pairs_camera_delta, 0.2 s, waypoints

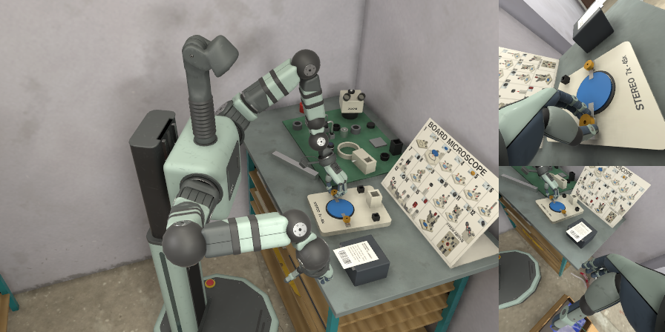R 134 271 1159, -42 59 69, 84 -3 54, 81, tips 13 -10 103, 18 89 104, 3 90 105, -11 90 102. L 305 96 1692, 2 77 64, -71 -44 55, 16, tips 15 -23 104, 19 -51 105, 5 -53 104, -9 -37 47. Base. Camera 1209, -4 -77 -64

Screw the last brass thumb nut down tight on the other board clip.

R: position x=+1 y=+0 z=+0 rotation rx=-0.1 ry=+0.0 rz=+0.0 thumb thumb_x=+0 thumb_y=+0 thumb_z=+0 index index_x=+0 index_y=+0 index_z=+0 middle middle_x=+0 middle_y=+0 middle_z=+0 ring ring_x=+0 ring_y=+0 ring_z=+0 | L: position x=+2 y=+1 z=+1 rotation rx=+0.4 ry=+21.3 rz=+17.4 grip=-15 thumb thumb_x=-2 thumb_y=-23 thumb_z=-8 index index_x=-1 index_y=+7 index_z=-2 middle middle_x=+0 middle_y=+10 middle_z=-5 ring ring_x=+0 ring_y=+0 ring_z=+0 | base forward=+0 left=+0 turn_left=+0.0
